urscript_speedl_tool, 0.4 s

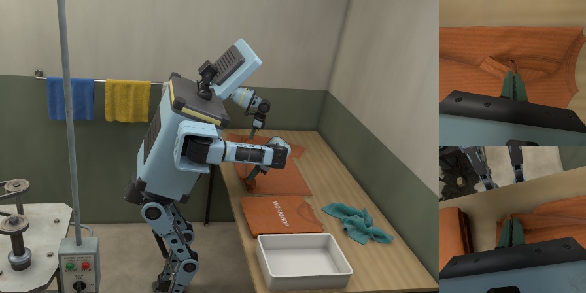R 278 1120 1771, -49 87 -8, -16 0 99, 4. L 308 1093 2188, -24 97 -4, 13 8 99, 4. Base. Camera 1981, 5 47 88, 99 -11 0

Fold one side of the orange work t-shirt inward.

speedl(in_tool([0.074, -0.002, -0.004, 0.00, 0.00, 0.00]), a=5) # right
rq_move(250) # right
speedl(in_tool([0.113, -0.034, -0.066, 0.00, 0.02, -0.12]), a=5) # left
rq_move(248) # left
set_base([0.000, 0.000, 0.000])
